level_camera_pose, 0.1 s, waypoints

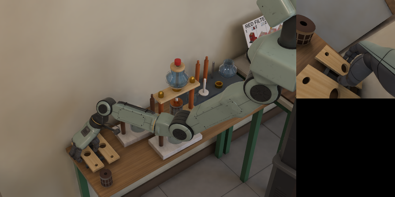R -307 1480 1233, -7 99 12, -82 2 -58, 62, tips 19 15 149, 31 97 150, 8 97 150, -13 48 79. Base. Camera 1509, -2 68 73, 100 2 0
R423870558493599512418502442062t500500500i500500500m500500500r500500500 B500500500

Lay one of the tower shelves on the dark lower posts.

R423870558493599512418501443050t500507500i500495500m500496500
